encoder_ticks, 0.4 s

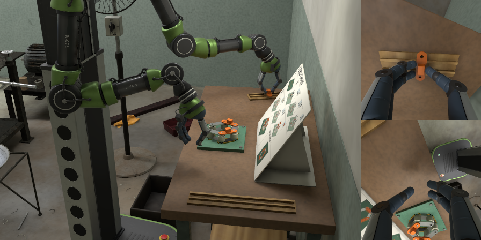R joints -28 -17 121 -24 -71 -141, 386 -107 97, 0 0 -100, -99 17 0, 26, tips 0 -22 145, 12 21 146, -12 21 146. L joints 39 17 73 12 -52 161, 526 554 38, 0 0 -100, 91 40 0, 18, tips 0 18 146, 12 -17 146, -12 -17 146. Torso joints 756. Base. Camera 825 -1350 820, -32 84 -44, 94 35 -3
1731,1851,3421,1770,1235,444,26,0,-22,145,12,21,146,-12,21,146,2489,2237,2884,2190,1460,3878,18,0,18,146,12,-17,146,-12,-17,146,756,0,0,2048

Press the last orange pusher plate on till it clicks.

1731,1851,3421,1770,1235,444,26,0,-22,145,12,20,146,-12,22,147,2488,2238,2882,2185,1461,3886,7,0,13,145,12,-13,147,-12,-12,146,756,0,0,2048
